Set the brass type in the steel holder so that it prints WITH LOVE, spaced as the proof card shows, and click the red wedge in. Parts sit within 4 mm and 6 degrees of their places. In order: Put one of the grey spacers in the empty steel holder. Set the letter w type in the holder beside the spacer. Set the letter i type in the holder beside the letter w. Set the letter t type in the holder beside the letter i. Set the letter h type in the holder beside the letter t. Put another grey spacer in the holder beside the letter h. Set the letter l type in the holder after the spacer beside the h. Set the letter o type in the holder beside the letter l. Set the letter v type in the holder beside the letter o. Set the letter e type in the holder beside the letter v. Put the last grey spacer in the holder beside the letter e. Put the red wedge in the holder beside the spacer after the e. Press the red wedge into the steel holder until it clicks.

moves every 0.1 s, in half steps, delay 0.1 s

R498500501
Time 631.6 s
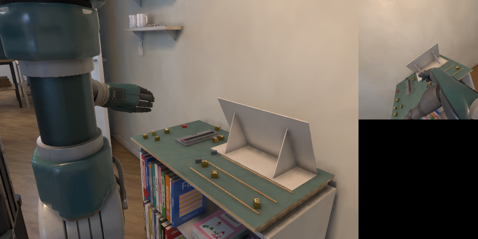C519 R463542431496535594600505503096t515488623i521606624m504606625r487607622l472604602e469555314

R498502501
R500510500e500508500
R500518500e500518500
R500526500e500528500
R498534501e498536501
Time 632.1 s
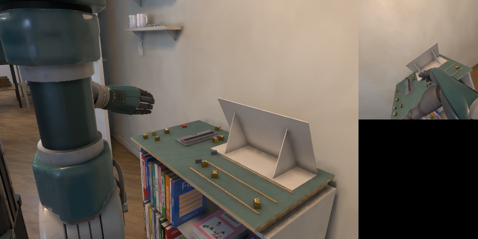C519 R464544431496535594600505503096t515488623i521606624m504606625r487607622l472604602e469557314

R498542501e500542500
R498550501e502544499
R498554501e502544496
R500550500e500542497
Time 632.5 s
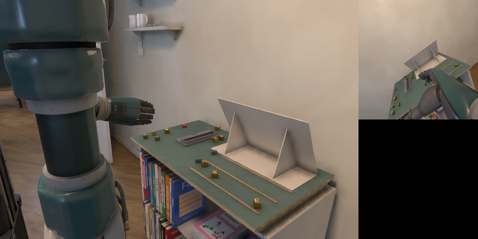C519 R463553431496535594600505503096t515488623i521606624m504606625r487607622l472604602e469565314

R500542500e499542498
R498540501e500542500
R498542501e500542500
R498540501e500542500
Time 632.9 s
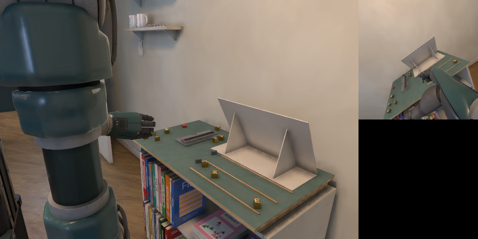C519 R463563431496535594600505503096t515488623i521606624m504606625r487607622l472604602e469574313

R500542500e500542500
R500544500e500542500
R498544501e500542500
R498540501e500542500
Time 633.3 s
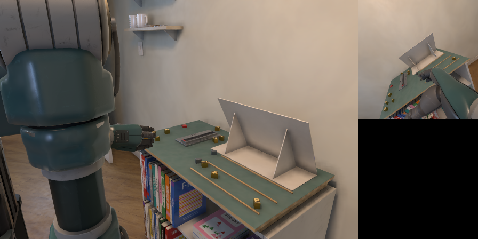C519 R464572431496535594600505503096t515488623i521606624m504606625r487607622l472604602e469583313

R498540501e500542500
R500540500e500542500
R500544500e500542500
R500542500e500542500
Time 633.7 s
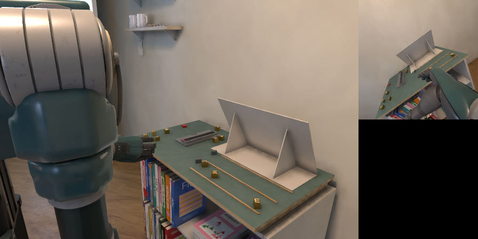C519 R463581431496535594600505503096t515488623i521606624m504606625r487607622l472604602e469592313

R498542501e500542500
R498540501e498542501
R498540501e500542500
R500540500e500542500
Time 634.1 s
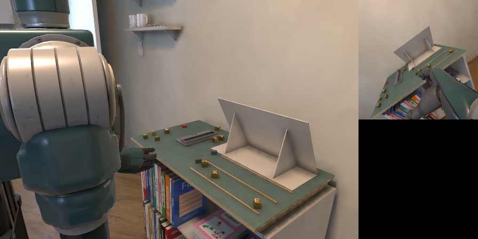C519 R463590431496535594600505503096t515488623i521606624m504606625r487607622l472604602e469601313

R500544500e500542500
R500544500e500542500
R498542501e500542500
R498542501e500542500
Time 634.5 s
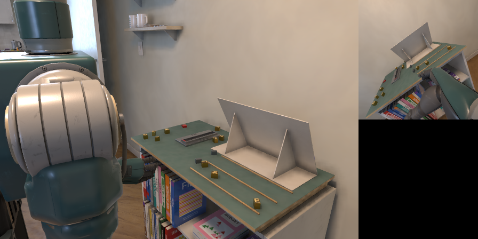C519 R464599431496535594600505503096t515488623i521606624m504606625r487607622l472604602e469610313

R498542501e500542500
R500542500e500542500
R500536500e500542503
R500528500e499542506
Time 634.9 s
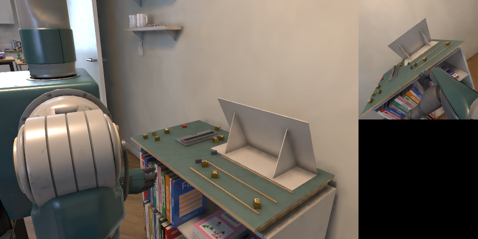C519 R463608431496535594600505503096t515488623i521606624m504606625r487607622l472604602e469619313

R498520501e498530504
R498512501e498514501
hold
hold
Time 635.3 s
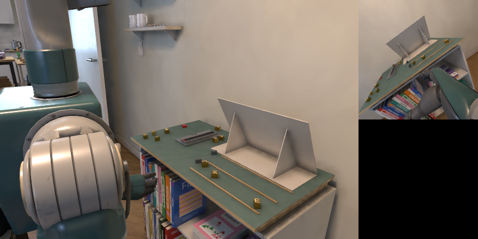C519 R463613431496535594600505503096t515488623i521606624m504606625r487607622l472604602e469626314

hold
Ri499500500m500493500r500499500
Ri497500500m500467494r500480501l501492504
Ri495500500m501445473r501448487l503463506
Ri495500500m502450457r502438457l507439486
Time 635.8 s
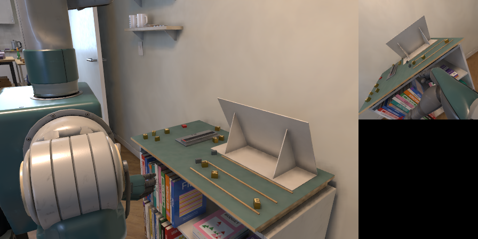C519 R463613431496535594600505503091t515488623i519606624m504582622r487593623l472599605e469626314

Rm502474462r502460447l506448460
Rm501493479l504475456
Rm500498493r501499488l500497475
Rm500499495r500500498l500500492
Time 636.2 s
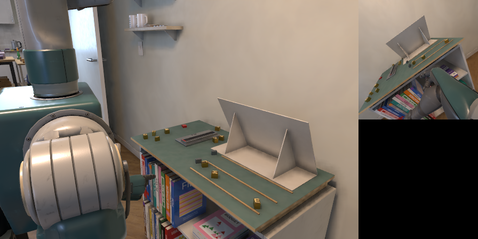C519 R463613431496535594600505503072t515488623i515605624m506544579r490540569l479538567e469626314

Rm500500496r500500498l501500498
Rr500500498l501500498
Rr500500498
R500500500r500500498l500500498
R501498502503498498500l500500498
